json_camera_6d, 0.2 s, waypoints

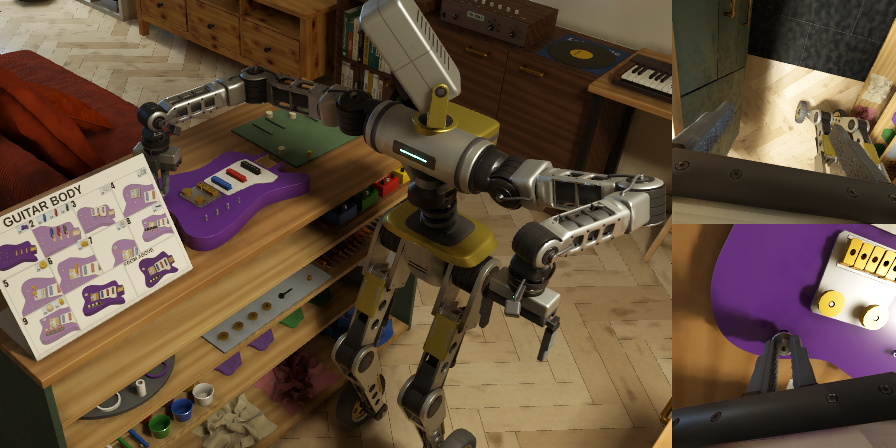R -457 -93 1979, -4 81 59, 98 14 -13, 15. L 319 202 1365, -4 81 59, -75 -41 51, 110. Base. Camera 1189, 4 -81 -59
{"right": {"position": [-0.457, -0.093, 1.979], "rotation": [0.188, -0.573, 0.798, 0.981, 0.143, -0.129], "gripper": 0.015}, "left": {"position": [0.319, 0.202, 1.365], "rotation": [-0.658, 0.421, -0.625, -0.752, -0.413, 0.513], "gripper": 0.110}, "base": [0.000, 0.000, 0.000]}

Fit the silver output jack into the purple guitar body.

{"right": {"position": [-0.457, -0.088, 1.985], "rotation": [0.188, -0.572, 0.799, 0.981, 0.144, -0.129], "gripper": 0.000}, "left": {"position": [0.320, 0.202, 1.365], "rotation": [-0.658, 0.421, -0.625, -0.752, -0.414, 0.513], "gripper": 0.110}, "base": [0.000, 0.000, 0.000]}
